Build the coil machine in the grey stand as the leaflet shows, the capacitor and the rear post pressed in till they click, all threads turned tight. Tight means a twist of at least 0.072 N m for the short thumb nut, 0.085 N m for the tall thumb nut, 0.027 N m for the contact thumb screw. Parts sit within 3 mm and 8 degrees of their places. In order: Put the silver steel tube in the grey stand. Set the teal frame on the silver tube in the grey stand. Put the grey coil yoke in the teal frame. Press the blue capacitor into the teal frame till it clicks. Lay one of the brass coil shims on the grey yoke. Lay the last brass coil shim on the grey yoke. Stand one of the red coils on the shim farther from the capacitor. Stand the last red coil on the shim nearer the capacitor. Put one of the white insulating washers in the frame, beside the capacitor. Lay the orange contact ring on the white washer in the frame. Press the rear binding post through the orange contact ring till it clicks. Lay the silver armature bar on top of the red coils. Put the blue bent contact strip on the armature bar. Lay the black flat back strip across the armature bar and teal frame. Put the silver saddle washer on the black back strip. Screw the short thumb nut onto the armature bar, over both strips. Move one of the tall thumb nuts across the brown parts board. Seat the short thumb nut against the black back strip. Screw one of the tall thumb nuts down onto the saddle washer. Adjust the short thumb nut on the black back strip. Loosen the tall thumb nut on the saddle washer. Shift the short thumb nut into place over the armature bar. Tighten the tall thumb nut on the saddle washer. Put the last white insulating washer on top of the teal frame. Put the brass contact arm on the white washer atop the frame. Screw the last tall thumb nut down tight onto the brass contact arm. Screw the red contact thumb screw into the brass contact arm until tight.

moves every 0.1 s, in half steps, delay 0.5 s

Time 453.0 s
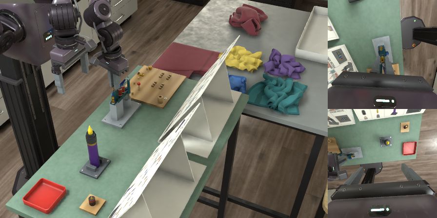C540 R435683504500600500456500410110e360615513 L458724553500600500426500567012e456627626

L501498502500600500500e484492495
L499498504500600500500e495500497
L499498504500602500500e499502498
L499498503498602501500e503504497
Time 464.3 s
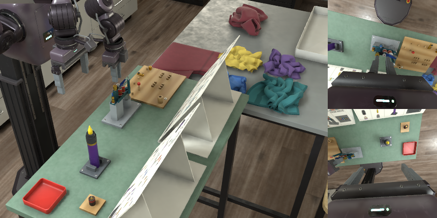C540 R435683504500600500456500410110e359616513 L460718557500600500522500597019e462630631

hold
hold
L499498503499500498500
hold
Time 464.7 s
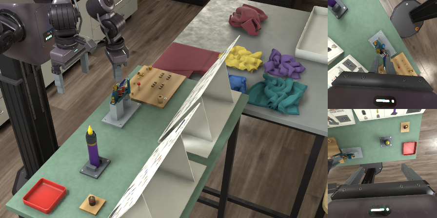C540 R435683504500600500456500410110e359615513 L461719558500600500455500589019e463631632

hold
L499506503
L499514503
L497516503
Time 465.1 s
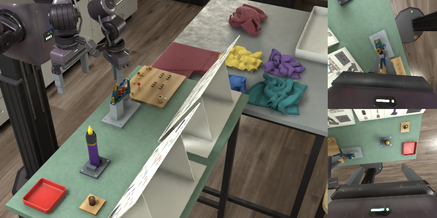C540 R435683504500600500456500410110e359615513 L461721559500600500441500581019e465633632

L497514503
L497514503
L499512503
L499508503
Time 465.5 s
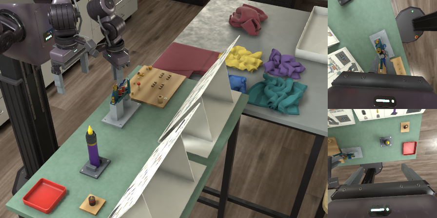C540 R435683504500600500456500410110e359615513 L461721559500600500441500581019e465633632

hold
hold
L499498503500500500481
hold
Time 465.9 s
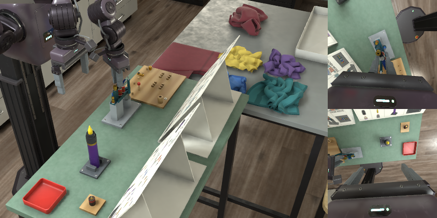C540 R435683504500600500456500410110e359615513 L460725559500600500441500581019e466635631

hold
hold
hold
hold
L499498503500484500500
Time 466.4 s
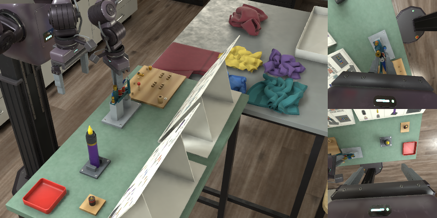C540 R435683504500600500456500410110e359615513 L460726559500600500441500581019e466636631

L499498503500470500500
L499498503498464501500e498498501
L499498504498462501500e494490500
L499498504500464500500
L499498503500468500500
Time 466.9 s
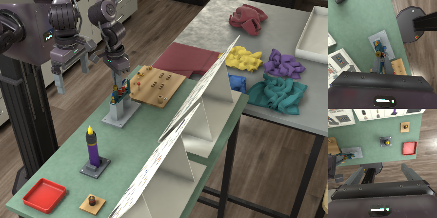C540 R435683504500600500456500410110e359615513 L460726559500600500441500581011e466636631

L499498503500480500500
L499498503500492500500
hold
hold
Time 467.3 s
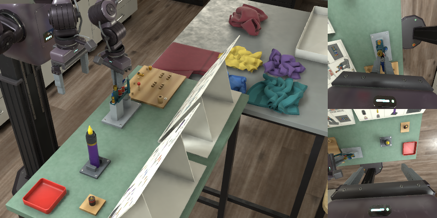C540 R435683504500600500456500410110e359615513 L460726558500600500425500566011e466635631

L499498503499488498500
L499498503499478498500
L499498504500474500500e496496499
L501498504498472501500e491488499
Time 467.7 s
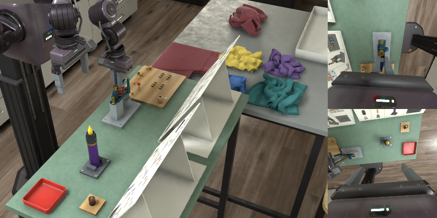C540 R435683504500600500456500410110e359615513 L460726559500600500413500550010e466636631

L499498503500472500500
L499498503500474500500
L499498503500484500500
hold
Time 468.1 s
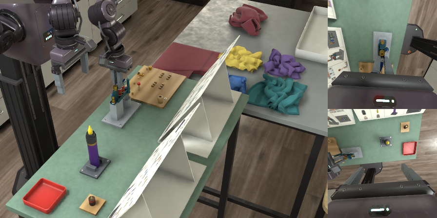C540 R435683504500600500456500410110e359615513 L460726559500600500409500542010e467637631

hold
L499498503499488498500
L499498503499476498500
L499498504500472500500
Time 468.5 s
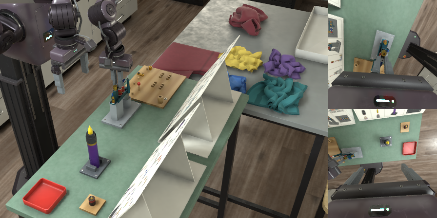C540 R435683504500600500456500410110e359615513 L460726559500600500403500523010e466636631

L499498504500472500500e496494499
L499498503500474500500e489486497
L499498503500476500500
L499498503500484500500
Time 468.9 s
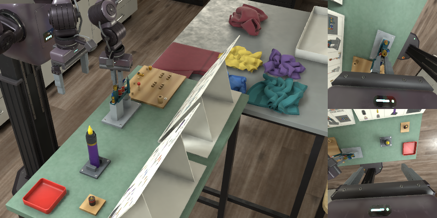C540 R435683504500600500456500410110e359615513 L460726559500600500401500517010e466636631

hold
hold
hold
L499498503500500500510
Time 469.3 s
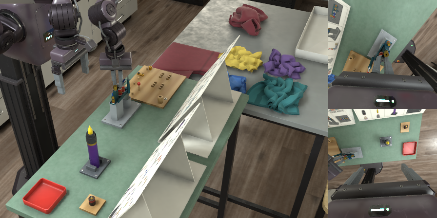C540 R435683504500600500456500410110e359616513 L460726559500600500400500496010e466635631

L499498503500500500507
hold
hold
hold
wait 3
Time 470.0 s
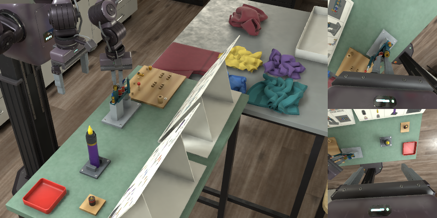C540 R435683504500600500456500410110e359616513 L460726558500600500401500489010e466636631

L499498504500538500500
L499498504500578500500e485478498
L499500503498590501500
L497500503500590500483
L499500504500590500500e477478495
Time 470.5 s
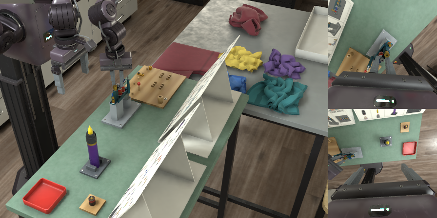C540 R435683504500600500456500410110e359616513 L460726558500600500401500489017e466636631

L499498504500584500500
L499496503498552501500
L499498503498518501500
hold
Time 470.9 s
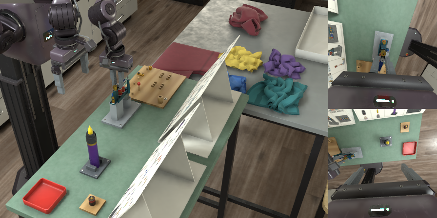C540 R435683504500600500456500410110e359615513 L460726558500600500410500543017e463632631

hold
hold
hold
L499498503500480500500
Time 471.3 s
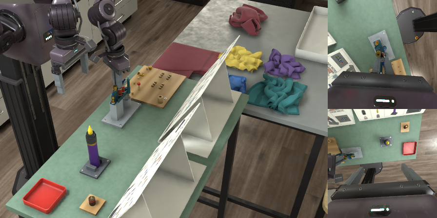C540 R435683504500600500456500410110e360616513 L460726558500600500441500580010e460628631

L499498503500462500500
L499498503499456498500
L499498503499458498500
L499498503500474500500
hold
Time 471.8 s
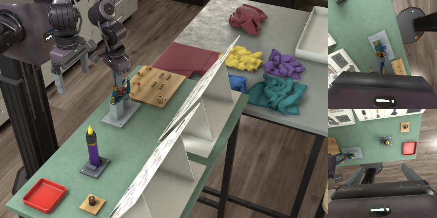C540 R435683504500600500456500410110e359616513 L460726559500600500439500579010e460628631

L499498503500498500500
hold
L499498503500496500500
L499498503500480500500
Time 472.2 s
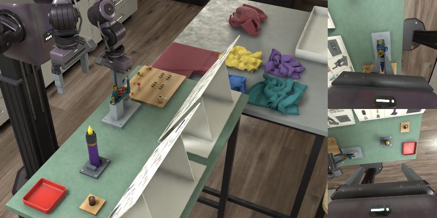C540 R435683504500600500456500410110e359616513 L460726559500600500419500559010e462631631

L499498503500464500500e504506499
L499498504498456501500
L499498504499458498500
L499498503499476498500
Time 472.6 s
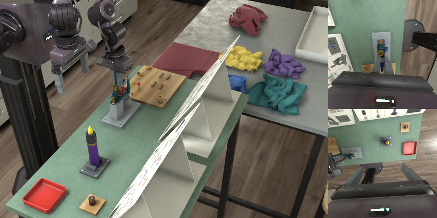C540 R435683504500600500456500410110e359616513 L460726559500600500417500555010e462631631

L499498503500492500500
hold
hold
L499498503500482500500
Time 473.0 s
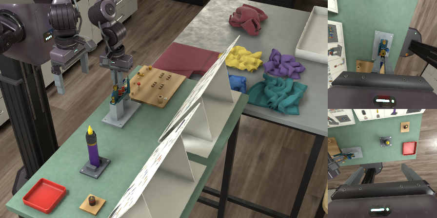C540 R435683504500600500456500410110e359616513 L460726559500600500405500530010e463632631

L499498503500462500500
L499498503500454500500
L499498503499458498500
L499498503499474498500
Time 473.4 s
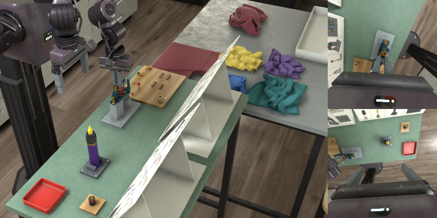C540 R435683504500600500456500410110e359616513 L460726559500600500403500523010e464633631

Le497498499
hold
hold
L499498504500500500510
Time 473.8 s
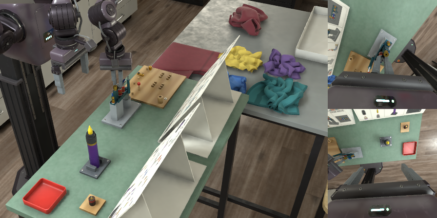C540 R435683504500600500456500410110e359616513 L460726558500600500400500496010e465635631

L499498504500500500507
hold
hold
hold
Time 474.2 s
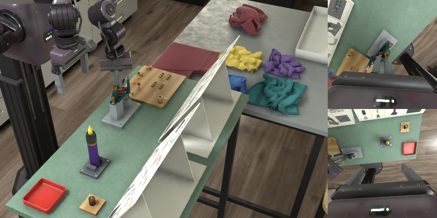C540 R435683504500600500456500410110e359616513 L460726558500600500401500489010e465635631

L499498503
hold
hold
hold
hold
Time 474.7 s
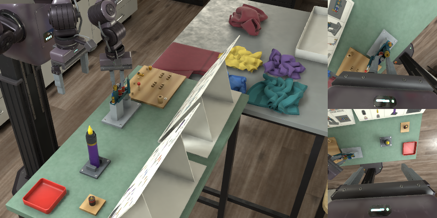C540 R435683504500600500456500410110e359616513 L460726559500600500401500489018e466635631

L499500503498540501500
L499500503498578501500
L499498504500590500500e482476495
L499498504500590500483
L499498503500590500500
L497498503500584500500
L499498503500552500500
